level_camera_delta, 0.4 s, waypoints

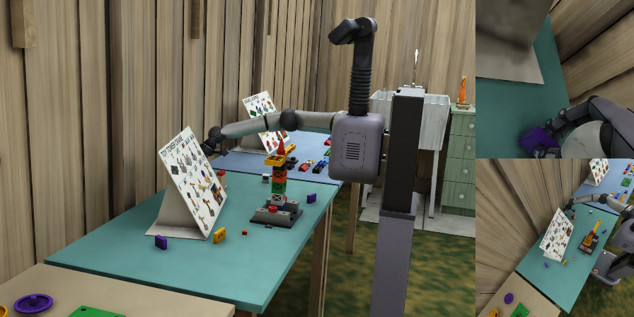R -145 623 2066, 0 100 0, -89 0 -46, 9, tips 12 26 105, 21 47 106, 5 49 105, -9 35 48. Base. Camera 651, 1 25 97, 100 -4 0

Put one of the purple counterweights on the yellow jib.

R503470498501497499491t502515495i498492497m500493497r500501499 B500500500
